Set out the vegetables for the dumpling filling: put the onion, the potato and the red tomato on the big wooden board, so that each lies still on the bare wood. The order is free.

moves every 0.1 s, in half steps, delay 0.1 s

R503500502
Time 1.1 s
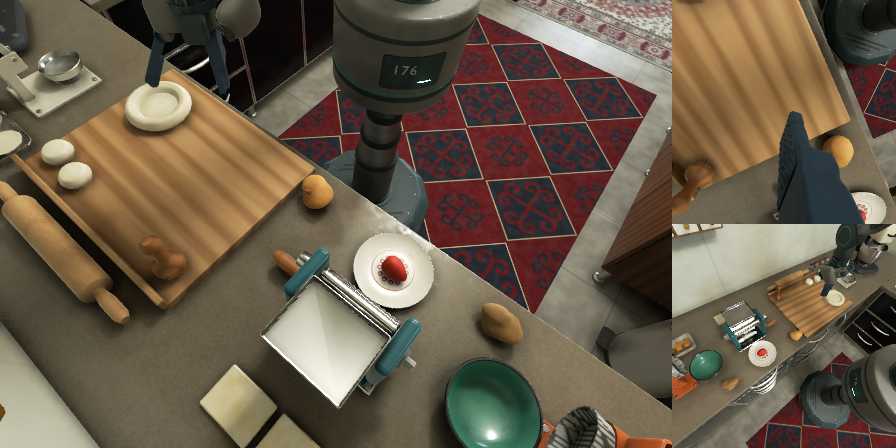C561 R459608376500600500600500509090e512481427

R510506503499496504500
R524516505500490513500
R537526507497484520500
R542534507497480525500
R545536506491476526500
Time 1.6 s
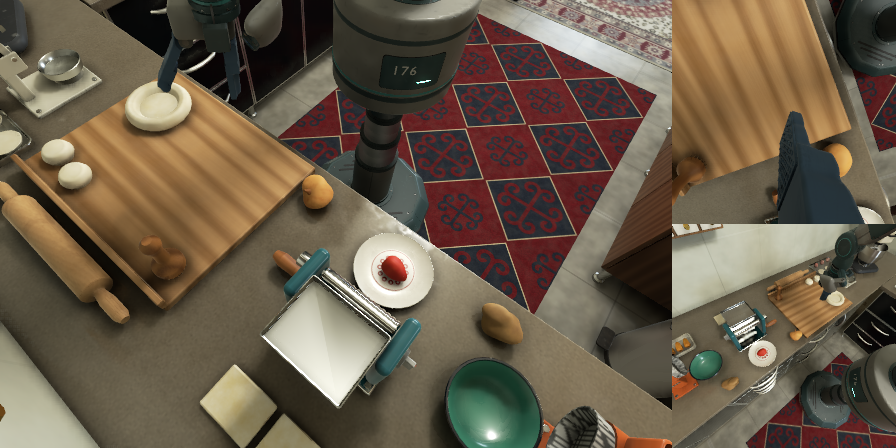C561 R464612376490600499598510517090e515480427

R546538502485474524500
R547538500480474517500
R548538499476474512494
R553540499472476504500
R556540499468480496500
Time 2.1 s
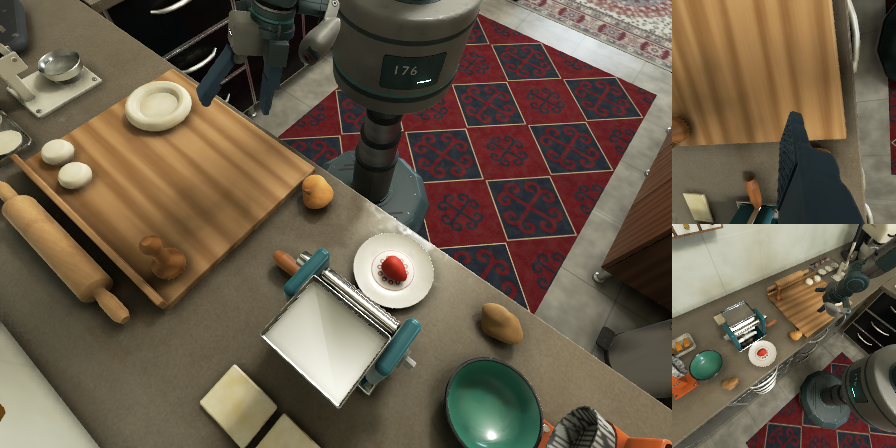C561 R475621376476595480589529535089e521478427

R551540498467484488500
R552542497467488481500
R551540498471490476500
R547536497472494474500
R544534498474494471500
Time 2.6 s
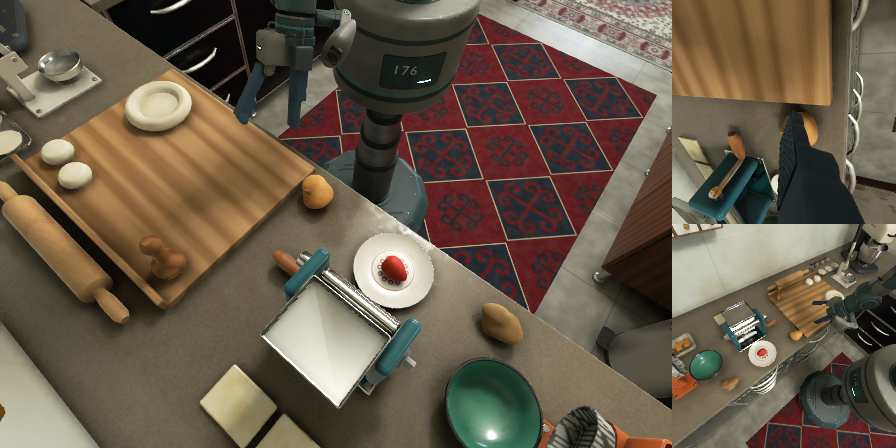C561 R488630374493588453588528538084e513482425

R540532497477496468500
R538532496478496466500
R536530495478498466500
R533530492481498469500
R529528491481496471500
